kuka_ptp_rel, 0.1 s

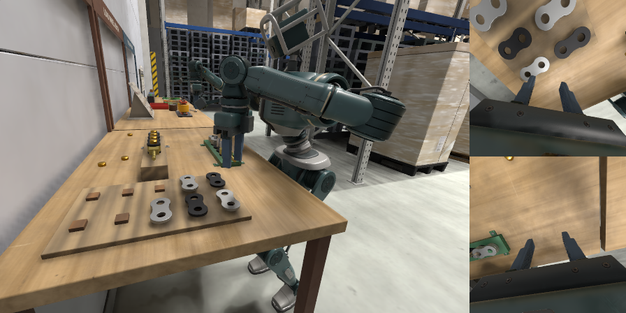R joints 131 96 -104 117 -81 115 34, 301 -451 164, 1 1 -100, -19 -98 -1, 55. L joints 87 59 -72 105 -87 105 -9, 440 290 120, 0 -1 -100, -82 -57 1, 48. Torso joints 329. Base. Camera 674 740 307, -44 -83 -33, -89 46 4

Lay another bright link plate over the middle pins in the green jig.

L: PTP_REL {A1 -0.11, A2 -2.11, A3 -0.28, A4 -1.49, A5 -0.80, A6 -0.39, A7 -3.53}
